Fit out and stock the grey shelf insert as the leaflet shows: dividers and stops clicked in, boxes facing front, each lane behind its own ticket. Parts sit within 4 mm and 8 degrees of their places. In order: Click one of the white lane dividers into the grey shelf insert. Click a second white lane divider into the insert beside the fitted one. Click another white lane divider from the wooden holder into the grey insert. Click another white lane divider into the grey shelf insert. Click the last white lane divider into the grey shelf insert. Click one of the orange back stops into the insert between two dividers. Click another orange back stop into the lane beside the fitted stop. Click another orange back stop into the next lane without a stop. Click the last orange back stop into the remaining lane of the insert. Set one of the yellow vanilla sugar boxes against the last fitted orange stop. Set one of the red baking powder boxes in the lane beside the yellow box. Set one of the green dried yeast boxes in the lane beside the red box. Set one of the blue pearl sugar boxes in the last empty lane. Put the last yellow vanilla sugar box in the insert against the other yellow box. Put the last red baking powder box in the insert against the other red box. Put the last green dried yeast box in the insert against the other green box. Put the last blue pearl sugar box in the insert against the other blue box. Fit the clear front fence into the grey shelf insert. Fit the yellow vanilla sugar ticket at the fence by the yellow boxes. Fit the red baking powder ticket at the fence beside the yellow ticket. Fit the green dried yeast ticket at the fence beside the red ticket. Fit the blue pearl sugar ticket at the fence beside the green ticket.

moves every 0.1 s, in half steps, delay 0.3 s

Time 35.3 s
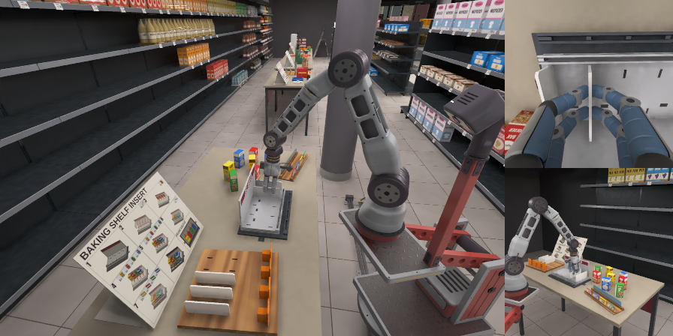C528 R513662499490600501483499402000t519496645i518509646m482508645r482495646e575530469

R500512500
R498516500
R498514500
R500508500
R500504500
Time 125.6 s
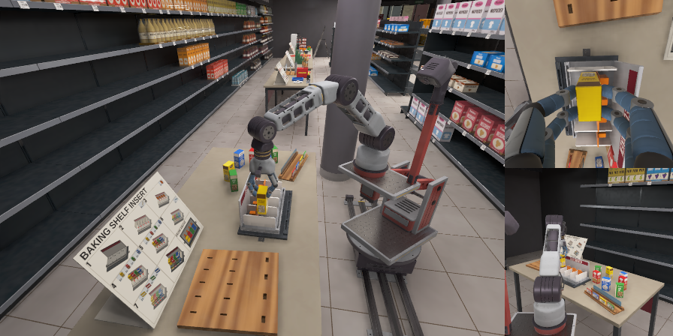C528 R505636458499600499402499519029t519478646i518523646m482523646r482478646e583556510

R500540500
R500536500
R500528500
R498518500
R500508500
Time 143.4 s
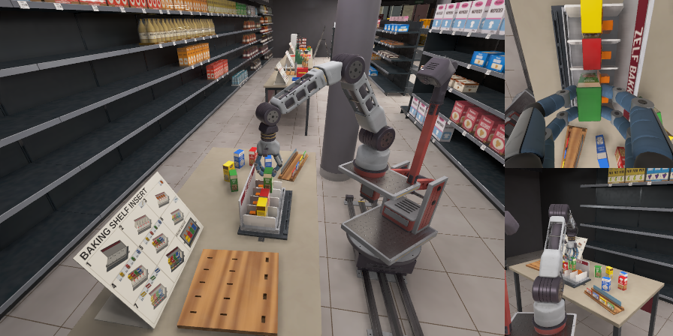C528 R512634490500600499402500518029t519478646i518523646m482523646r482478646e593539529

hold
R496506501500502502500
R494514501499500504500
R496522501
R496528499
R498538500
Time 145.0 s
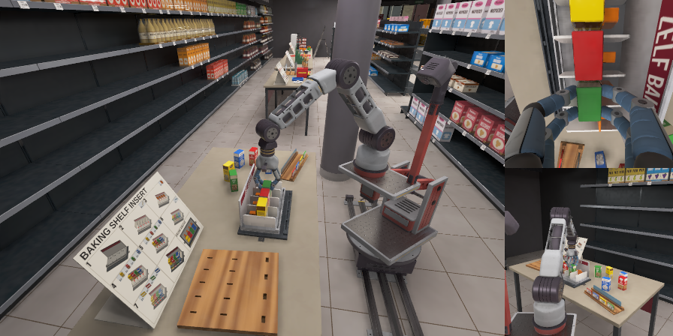C528 R511650490498600498402498518029t519478646i518523646m482523646r482478646e588544526

Rt500506498i500489497m500490497r500509498
Rt499500500i500499500m500499500r500501500
Rt500499500i500501500m500501500r500499500
hold
R500500500t500499500i500501500m500501500r500499500
R500494500t500499500
R500474502t500495500i500504500m500504500r500495500
R505454507t500491500i500508500m500508500r500491500
R520448529t500489500i500511500m500511500r500489500
R535458555500496498500t500491500r500491500
R540478578500494498500
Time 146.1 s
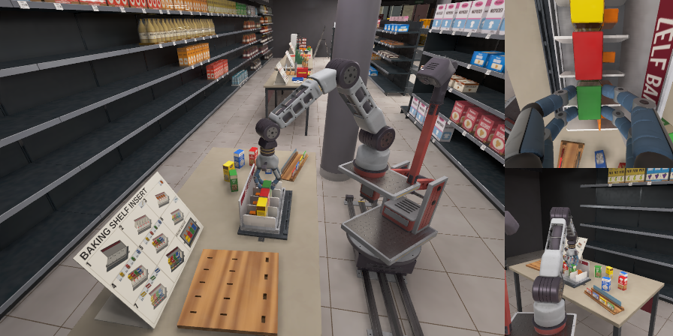C528 R511648490498600498402498518036t518474646i518527647m482526646r482475646e589543527

R539500592502494498500
R533510601502494498500
R525510604500492498500
R514510605500492498500
R510510604502492498500
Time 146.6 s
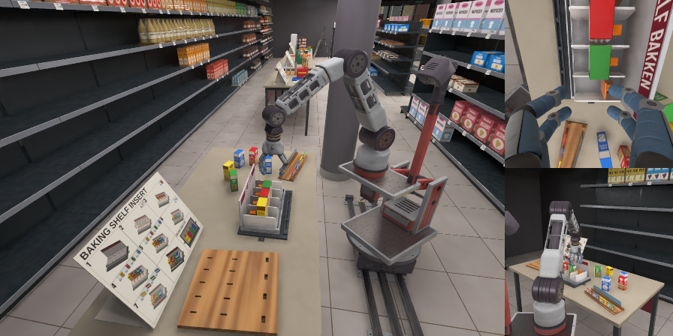C528 R518640503498600498401498516058t518463646i518537647m482537646r482464646e598534536

R506510606502492500500
R504510605500492500500
R498512606500492498500
R492512603502492498500
R486510595502492498500
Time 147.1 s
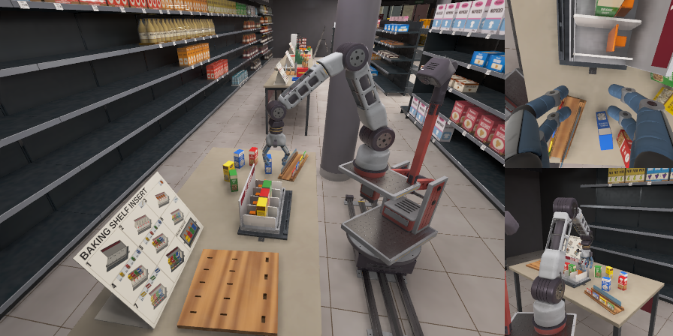C528 R523643534499600499400499508059t518462646i518537647m482537646r482463646e602530547

R480508586502494500500
R476510575502496500500
R474510562500496500500
R476516546500496498500
R482518535
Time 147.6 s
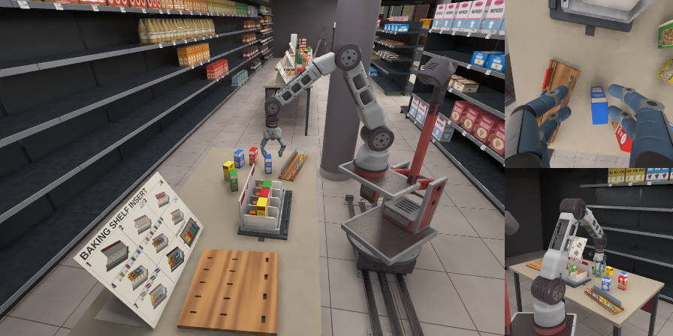C528 R520646560500600499400500501059t518462646i518537647m482537646r482463646e599532557

R490514518
hold
hold
hold
R500500500
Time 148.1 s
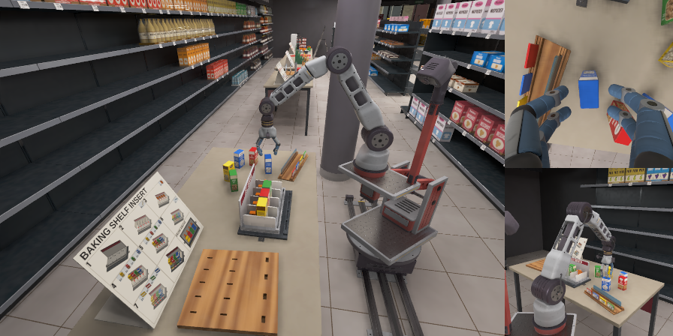C528 R515649571501600500400501499059t518462646i518537647m482537646r482463646e593535562

hold
R502512500t500503500i500497500m500497500r500503500
R502530498502498502500t500505500i500495500m500495500r500505500
R502540498
R502536498t500505500i500495500m500495500r500504500
R500524500t500505500i500495500m500496500r500504500
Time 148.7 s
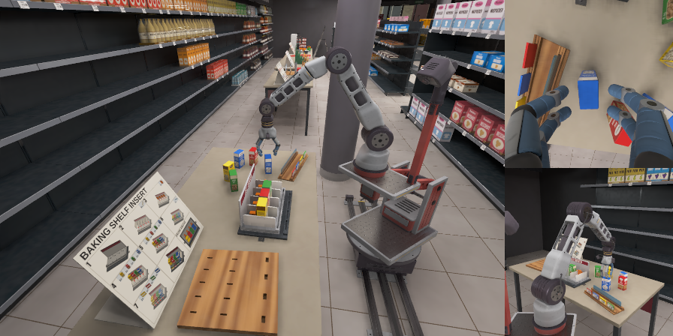C528 R515651571500600500400500499056t518464646i518536647m482536646r482464646e593536562

Ri500495500m500496500r500504500
Rt500505500i500495500m500496500r500504500
Rt500505500i500495500m500496500r500504500
Ri500495500m500496500r500504500
Rt500504500i500495500m500496500r500504500
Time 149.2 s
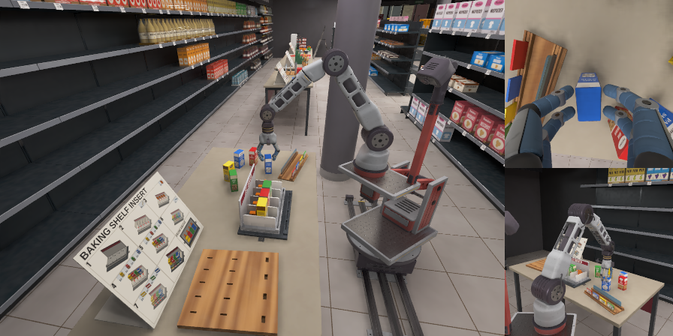C528 R515657571499600501400499498042t518471646i518529647m482530646r482470646e590538562

Rt500505500i500495500m500496500r500504500
Rt500499500i500500499m500496500r500504500
Rt500499500m500501501r500504501
Rt500506498i500491497m500494498r500506498
R502488500t500512497i500483496m500486496r500513496
R503466497t500516495i500478493m500479493r500520493
R510448482r500519493
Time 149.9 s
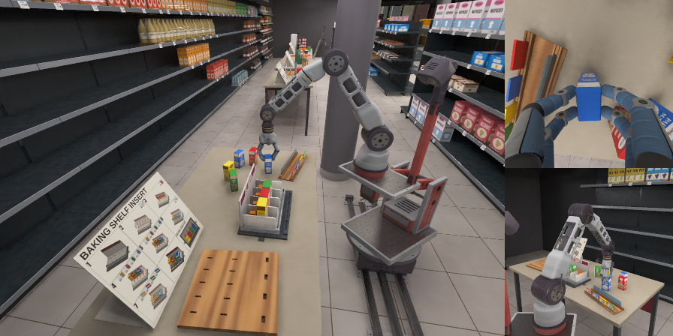C528 R515657571499600501400499498034t518475647i518525646m482525647r482476647e590538562

R521442458500504500500
R535448434500506500500
R538460418498508500500
R534468409498508500500
R523470403498510500500
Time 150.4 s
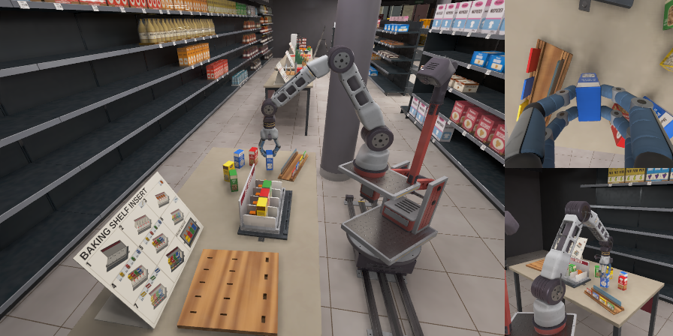C528 R518648567499600501400499499029t518477646i518523646m482523646r482478646e596533560

R511470400500510500500
R503470400498510500500
R497470401498510500500
R488470401498510500500
R479474406498510500500
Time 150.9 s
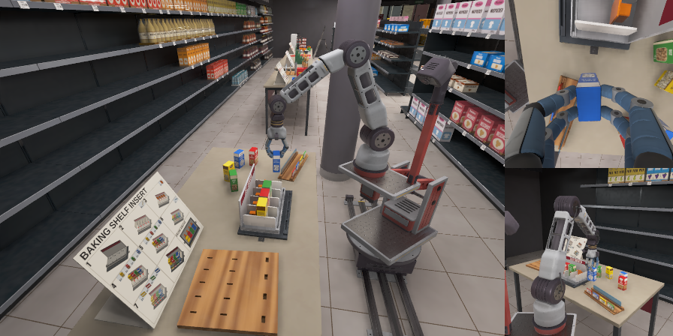C528 R525639543499600500400499507029t518477646i518523646m482523646r482478646e606528551

R473474416498508500500
R468482428498506500500
R468492438500506500500
R473508453
R482522470498502502500
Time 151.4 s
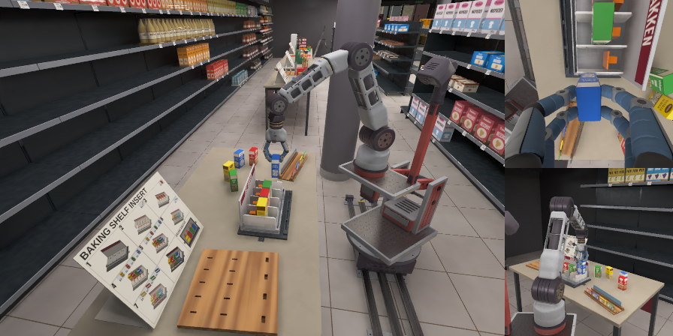C528 R522632518499600499401499516029t518477646i518523646m482523646r482478646e604530542

R489524483498502502500
hold
hold
hold
hold
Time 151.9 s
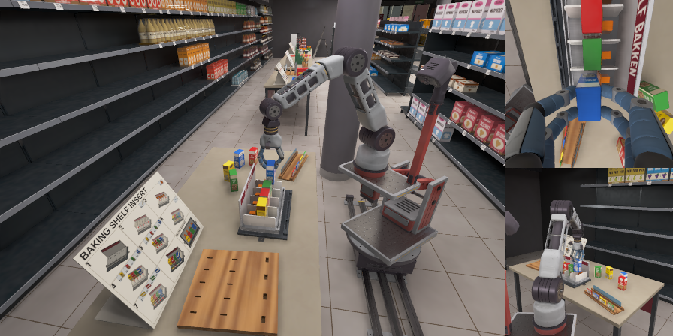C528 R516634506499600499402499519029t518477646i518523646m482523646r482478646e598534537

R496506501i500479492m500482494r500518494
R491514502500502500500
R491522502
R496526501
R498536500
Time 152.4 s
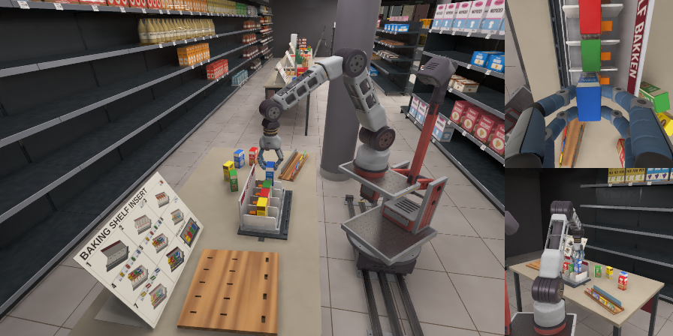C528 R515635506499600498402499519029t518477646i518522646m482523646r482478646e597535536

R498542500
R500542500
R500536500
R500526500
R500518500
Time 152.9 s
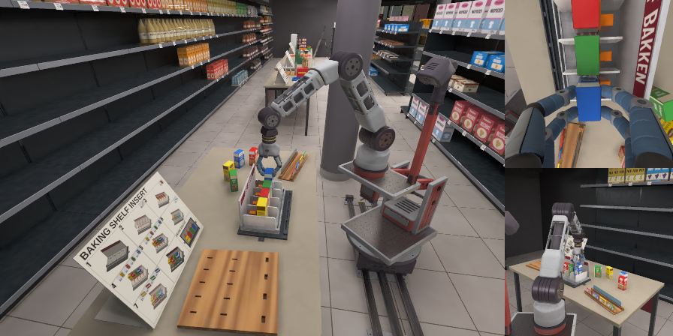C528 R514644506499600499402499520029t518477646i518522646m482523646r482478646e593537535

R500510500
R500506500
hold
hold
Rt500507498i500489497m500491498r500509498
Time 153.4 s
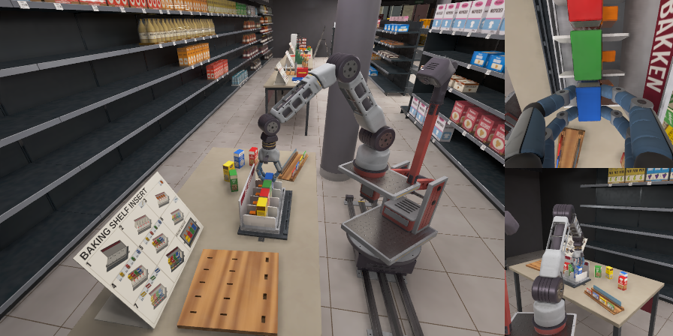C528 R514650506499600499402499520029t518477646i518522646m482523646r482478646e591539534

R500500500t499500500i500499500m500499500r500501500
Rt500499500i500501500m500501500r500499500
R500500500
R500498500t500499500i500501500m500500499r500499500
R500494500m500501500
R500474500t500495500i500504500m500505500r500495500
R500450502t500492500i500508500m500509500r500492500
R496426509t500490500i500511500m500511500r500489500
R491416523500502500500t500492500i500509500r500491500
R483434550500506500500
